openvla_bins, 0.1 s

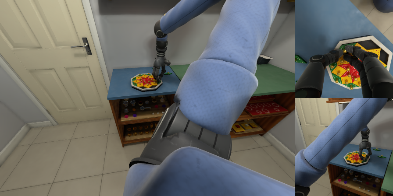R 94 -163 887, -1 77 63, -74 42 -52, 2, tips 0 -13 177, 15 13 179, -15 9 177. Base. Head -64 39. Camera 1271, 0 -77 -63

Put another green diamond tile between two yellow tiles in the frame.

128 130 129 128 128 128 0 128 128 128 128 128 128 128 128 128 128 128 128 128 128
